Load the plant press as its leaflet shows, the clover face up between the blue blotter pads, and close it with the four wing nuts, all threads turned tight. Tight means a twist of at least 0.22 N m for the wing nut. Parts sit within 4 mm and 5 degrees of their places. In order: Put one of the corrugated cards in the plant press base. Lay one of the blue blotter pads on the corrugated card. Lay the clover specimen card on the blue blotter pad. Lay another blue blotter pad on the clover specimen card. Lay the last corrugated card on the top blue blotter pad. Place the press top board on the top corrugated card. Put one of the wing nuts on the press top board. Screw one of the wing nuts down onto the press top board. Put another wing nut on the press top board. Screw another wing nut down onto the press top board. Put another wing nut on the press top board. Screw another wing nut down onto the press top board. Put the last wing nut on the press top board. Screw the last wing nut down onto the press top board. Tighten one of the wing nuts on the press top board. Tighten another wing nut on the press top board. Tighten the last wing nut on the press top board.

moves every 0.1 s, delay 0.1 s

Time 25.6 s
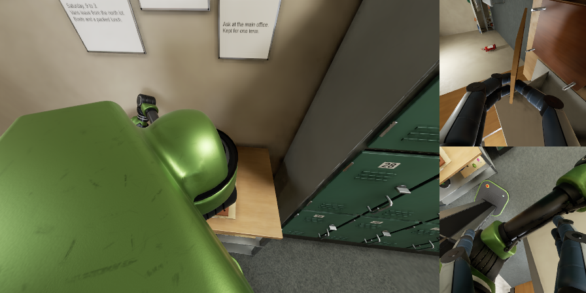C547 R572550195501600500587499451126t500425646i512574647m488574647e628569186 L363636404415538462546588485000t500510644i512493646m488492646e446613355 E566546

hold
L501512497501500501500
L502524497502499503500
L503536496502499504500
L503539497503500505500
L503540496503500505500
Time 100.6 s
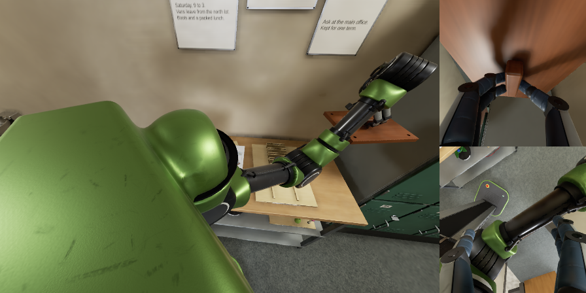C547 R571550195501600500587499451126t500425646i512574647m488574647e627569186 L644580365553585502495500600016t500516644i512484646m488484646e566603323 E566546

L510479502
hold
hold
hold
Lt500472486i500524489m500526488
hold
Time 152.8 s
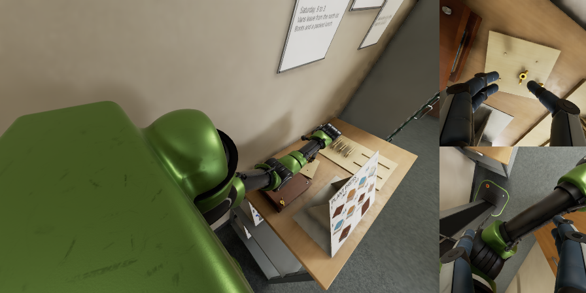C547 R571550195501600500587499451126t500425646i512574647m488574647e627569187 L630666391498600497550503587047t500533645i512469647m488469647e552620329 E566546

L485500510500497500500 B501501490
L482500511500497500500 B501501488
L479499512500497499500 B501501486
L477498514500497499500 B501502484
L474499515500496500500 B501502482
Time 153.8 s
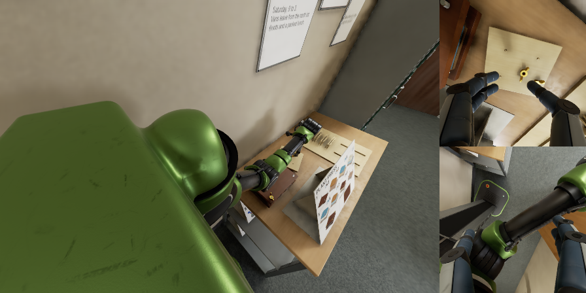C547 R571550195501600500587499451126t500425646i512574647m488574647e628569187 L612666403499600497540503592047t500533645i512469647m488469647e542627332 E566546

L463499518500494500500 B502503476
L461499518500494500500 B502502475
L460499518500494501500 B502502475
L460499517500494501500 B501503475
L460498517500494500500 B501503475
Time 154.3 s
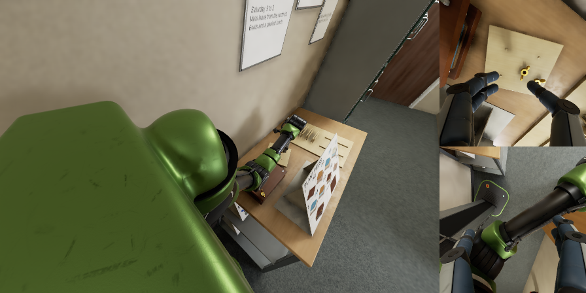C547 R571550195501600500587499451126t500425646i512574647m488574647e628569187 L596666411499600497532503595047t500533645i512469647m488469647e534632334 E566546

L459500516500494500500 B502503475
L460499515500494500500 B502502476
L462499514500495500500 B502502477
L462500512500495500500 B502502477
L463499511500495500500 B502503478
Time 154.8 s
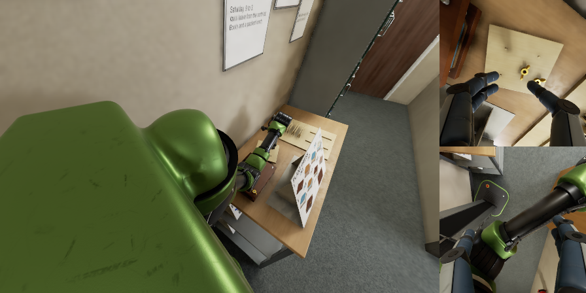C547 R571550195501600500587499451126t500425646i512574647m488574647e628569187 L580666417499600497524503597047t500533645i512469647m488469647e526635336 E566546

L465499510500495500500 B501502479
L466499510500495501500 B501502481
L468499508500495500500 B501502482
L471499507500496500500 B501502483
L474500506500496500500 B501502485
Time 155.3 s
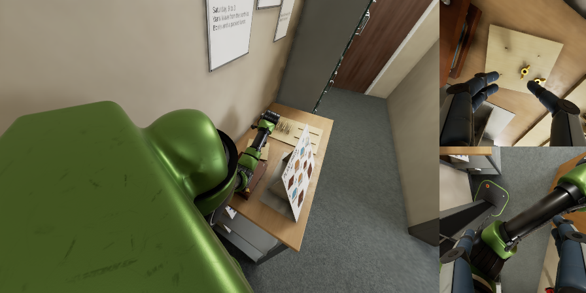C547 R571550195501600500587499451126t500425646i512574647m488574647e628569187 L566666422500600497517503599047t500533645i512469647m488469647e520638337 E566546

L477499505 B501501487
L480499504500497501500 B501501489
L483499503 B501501491
L487498502500498500500 B501501493
L490499502 B500500495
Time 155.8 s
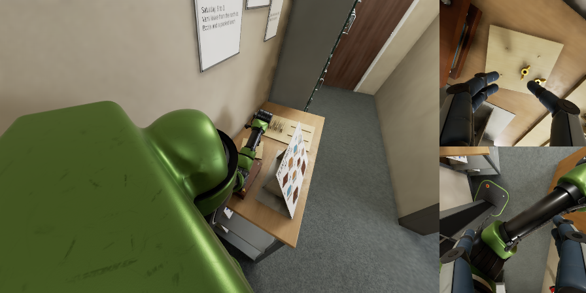C547 R571550195501600500587499451126t500425646i512574647m488574647e628569187 L557666424499600496513504599047t500533645i512469647m488469647e516639337 E566546

L493499501 B500500497
hold
hold
hold
L501507505t500498500i500503500m500502500
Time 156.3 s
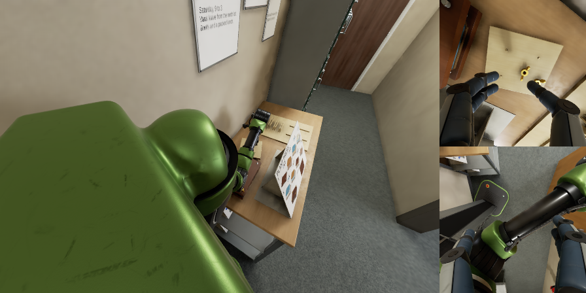C547 R571550195501600500587499451126t500425646i512574647m488574647e628569186 L555666424500600496512504599047t500533645i512469647m488469647e516640337 E566546

L502515511500501500500t500495500i500505500m500505500
L503523515i500505500
L503525516t500495500i500505500m500505500
L502526513501501500500t500495500i500505500m500505500
L501525510t500495500i500505500m500505500
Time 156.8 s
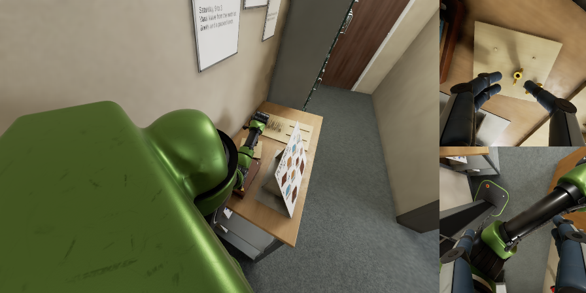C547 R571550195501600500587499451126t500425646i512574647m488574647e628569186 L556674429499600496513504599037t500528645i512474647m488474647e516638339 E566546

L500523505t500495500i500505500m500505500
L500519502t500495500i500505500m500505500
L500512500500500499500t500495500i500505500m500505500
Lt500495500i500505500m500505500
L499503498t500496500i500506500m500505500
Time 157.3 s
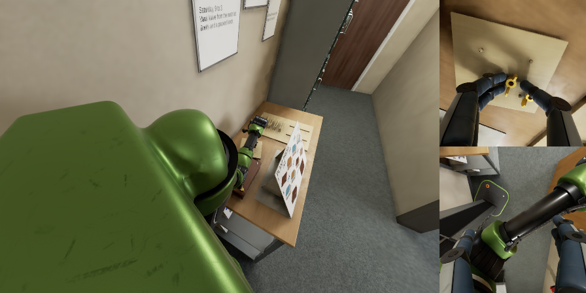C547 R571550195501600500587499451126t500425646i512574647m488574647e628569186 L557682432500600497513503599022t500520645i512482647m488481647e516638340 E566546

Lt500495500i500506500m500505500
Lt500495500i500506500m500505500
Lt500495500i500506500m500505500
L499503497t500494500i500506500m500505500
Lt500493500i500506500m500505500
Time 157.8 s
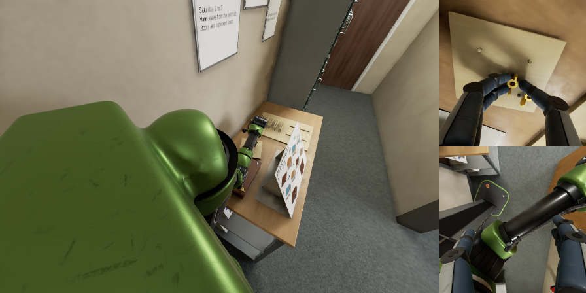C547 R572550195501600500587499451126t500425646i512574647m488574647e628569186 L557681432500600498514502599013t500518646i512489647m488487647e516638340 E566546

Lt500493499i500506500m500505500
Lt500496498i500502499m500501499
Lt500492496i500504497m500504498
Lt500487495i500507496m500507497
L499497496t500486495i500508497m500508497
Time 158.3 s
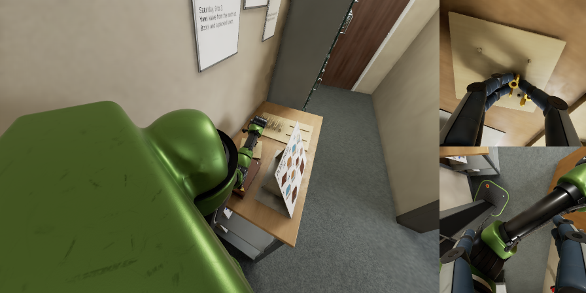C547 R572550195501600500587499451126t500425646i512574647m488574647e628569186 L557682432500600498514502599009t500517646i512493647m488490647e516638340 E566546

L499486496t500488496i500507497m500507497
L500472489499501500500t500490496
L500457477499502500500t500494498i500505498m500506497
L500452460499504501500i500504498
L500452447499506501500
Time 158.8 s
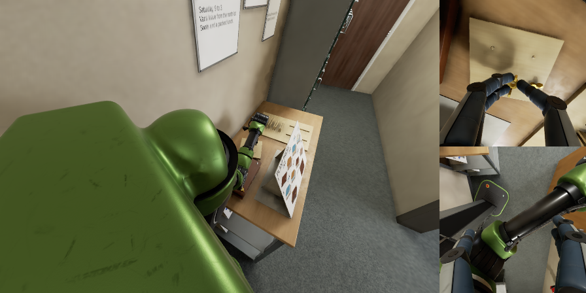C547 R571550195501600500587499451126t500425646i512574647m488574647e628569186 L557672427500600496515504599007t500515645i512493647m488489647e516638338 E566546

L501459437499507501500t500493498i500505498
L501469430498507500500m500507497
L501484426497507500500t500492497
L500498426497506501500
L500507433497506501500
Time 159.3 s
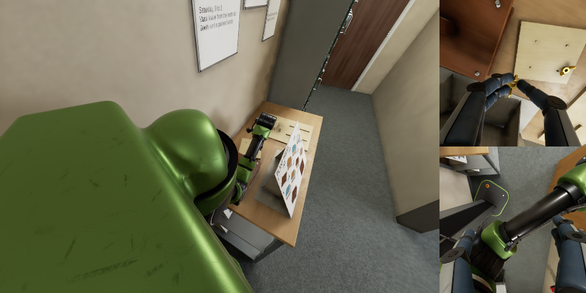C547 R571550195501600500587499451126t500425646i512574647m488574647e628569186 L557659401499600495524505597007t500515645i512493647m488490646e514647326 E566546

L500511445498505501500
L500509462
L500505479
Lt500495499i500504498m500506498
hold
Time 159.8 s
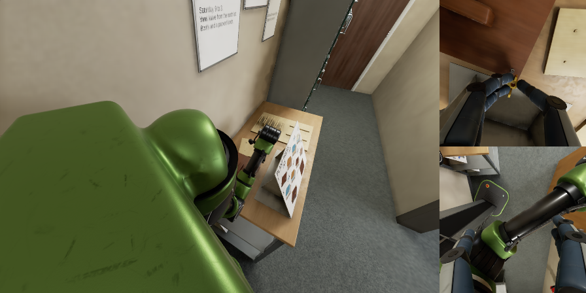C547 R572550195501600500587499451126t500425646i512574647m488574647e628569187 L558662383498600494529506595007t500515645i512493647m488489646e510654313 E566546

hold
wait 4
L499500499
hold
hold
L496502499501500499500
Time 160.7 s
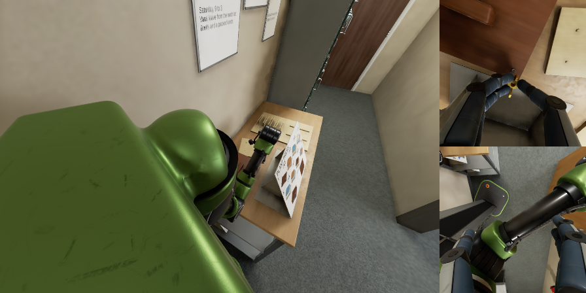C547 R572550195501600500587499451126t500425646i512574647m488574647e628569187 L558663382498600493529507595008t500516646i512493646m488490646e510654313 E566546

L492504499502500499500
L490507499503500499500
L491508500503500499500
L494508500
L497507500
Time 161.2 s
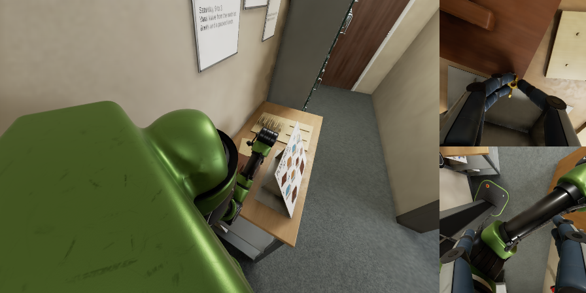C547 R572550195501600500587499451126t500425646i512574647m488574647e628569187 L555665382499600496529504596008t500516646i512493646m488490646e507655310 E566546

L499506499
L499506499
L499505500
L499505500
hold
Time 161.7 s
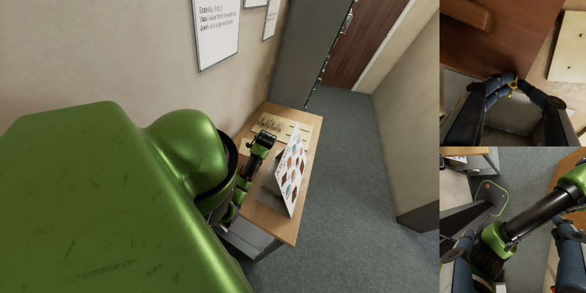C547 R572550195501600500587499451126t500425646i512574647m488574647e628569187 L555668382499600497529503596008t500516646i512493646m488490646e506656308 E566546

hold
Lt500493497
Lt500492497m500506498
Lt500491496i500504498m500507497
hold
L500500500499500500500t500496499i500502500m500504499
L501498501497500500500t500500501i500500501m500500501
L502497502497500498500t500502500i500498500m500498500
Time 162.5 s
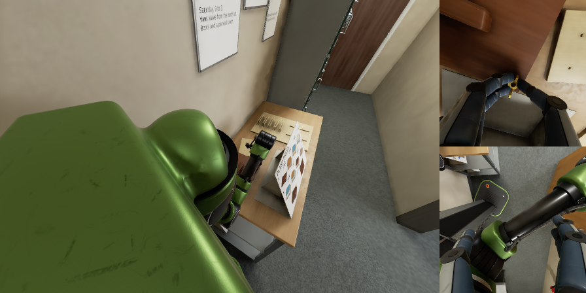C547 R572550195501600500587499451126t500425646i512574647m488574647e628569187 L555668383499600497529503596007t500516645i512493646m488490646e506656308 E566546

L501496501497500496500t500503500i500497500m500497500
L501495500499500494500t500504499i500497499m500496499
L501495498500500493500t500508500i500489500m500491500
L502496495501500493500t500514500i500479499m500484500
L503498493500500494500t500510500i500480499m500486500
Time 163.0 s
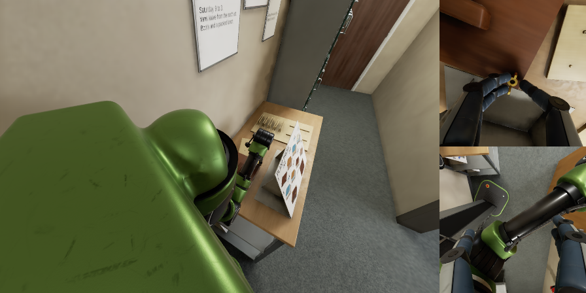C547 R572550195501600500587499451126t500425646i512574647m488574647e628569187 L556667383505600493529505595018t500521646i512488647m488485646e505656309 E566546

L505498489500500495500i500488500
L506499485i500497500
L505499480
L501499477
L496499478
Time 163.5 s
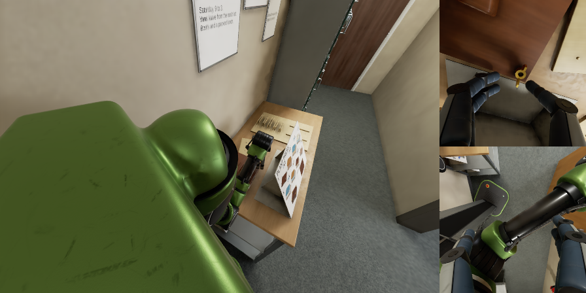C547 R572550195501600500587499451126t500425646i512574647m488574647e628569187 L558667378511599494530503595043t500531646i512470646m488471647e504657306 E566546

L490499480
L485500484t500498500
L481500489
L479499497t500496499
L478499504t500496499
